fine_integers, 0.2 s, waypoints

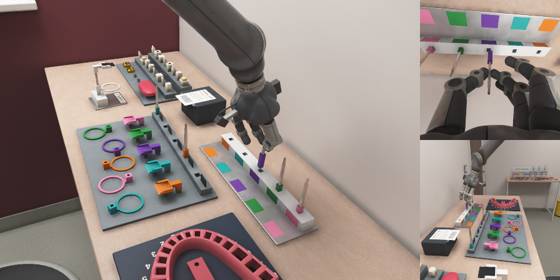R 790 208 990, 28 26 -93, -57 82 6, 0, tips 0 -14 177, 30 39 179, 0 10 176, -30 25 178. Base. Camera 722 -515 1463, -8 83 -56, 99 12 4
78973,20820,99046,-8091,26616,2384,13,0,-1379,17667,3034,3924,17855,0,964,17634,-3035,2487,17813,0,0,0

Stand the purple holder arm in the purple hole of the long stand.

78983,20910,98828,-7857,26552,1531,0,0,-129,17155,3034,3892,17849,0,-1122,16550,-3034,2468,17771,3,0,3
